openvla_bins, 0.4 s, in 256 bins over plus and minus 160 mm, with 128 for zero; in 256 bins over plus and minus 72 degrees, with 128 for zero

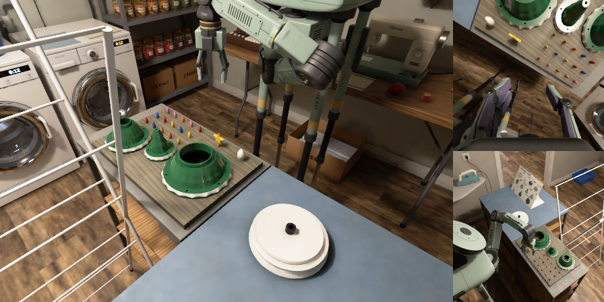R -47 -247 882, -1 77 64, -98 -13 15, 66. Base. Camera 591, 1 -77 -63

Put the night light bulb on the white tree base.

149 168 107 128 106 110 97 128 128 128
